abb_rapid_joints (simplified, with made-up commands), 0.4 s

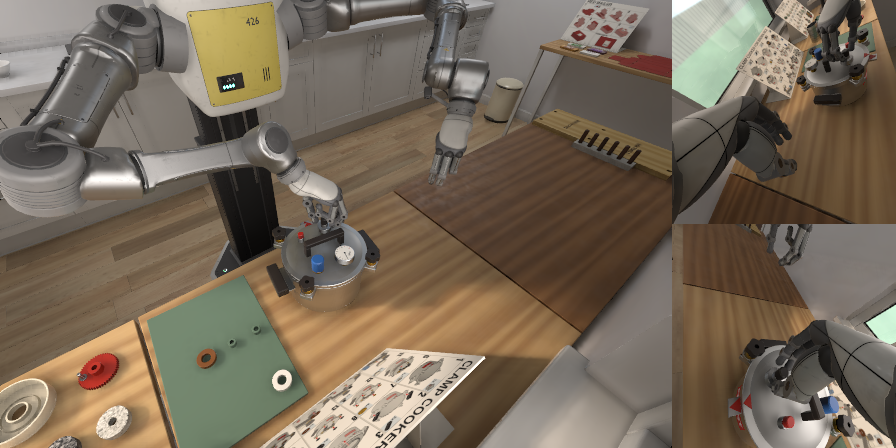R joints 67 50 -88 131 31 -58 67, 515 -25 174, 0 1 -100, 72 69 0, 25, tips 15 30 134, 26 71 135, 7 72 136, -11 45 64. L joints 72 80 -82 118 90 -35 -2, 603 271 232, 0 0 -100, -57 82 0, 32, tips 15 -27 135, 26 -74 136, 7 -75 136, -11 -43 71. Torso joints 801. Base. Camera 956 -342 703, -55 44 -71, 61 79 2
T_ROB_R: MoveAbsJ [67.0,50.2,-88.4,130.8,31.4,-57.6,66.9], v10, fine, tool0;
T_ROB_R: g_MoveTo 25.5;
T_ROB_R: Set_thumb [15.1,29.7,134.5];
T_ROB_R: Set_index [25.5,71.0,135.3];
T_ROB_R: Set_middle [6.7,71.8,135.6];
T_ROB_R: Set_ring [-11.0,45.4,64.1];
T_ROB_L: MoveAbsJ [71.6,79.8,-82.5,118.4,89.8,-34.9,-2.2], v10, fine, tool0;
T_ROB_L: g_MoveTo 31.7;
T_ROB_L: Set_thumb [14.6,-26.7,134.5];
T_ROB_L: Set_index [25.6,-74.3,135.9];
T_ROB_L: Set_middle [7.0,-74.8,135.5];
T_ROB_L: Set_ring [-10.8,-43.4,71.4];
Set_torso [800.5];
Set_base [0.0,0.0,0.0];

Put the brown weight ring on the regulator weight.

T_ROB_R: MoveAbsJ [69.3,52.5,-87.0,133.0,35.0,-58.1,66.5], v60, fine, tool0;
T_ROB_R: g_MoveTo 28.8;
T_ROB_R: Set_thumb [14.5,26.8,134.4];
T_ROB_R: Set_index [25.6,74.1,135.4];
T_ROB_R: Set_middle [6.7,74.2,135.6];
T_ROB_R: Set_ring [-11.0,43.7,70.4];
T_ROB_L: MoveAbsJ [71.6,79.9,-82.5,118.4,89.8,-34.9,-2.1], v10, fine, tool0;
T_ROB_L: g_MoveTo 31.6;
T_ROB_L: Set_thumb [14.4,-26.8,134.5];
T_ROB_L: Set_middle [7.0,-74.7,135.5];
T_ROB_L: Set_ring [-10.8,-43.4,71.5];
Set_base [-0.1,-0.1,0.0];
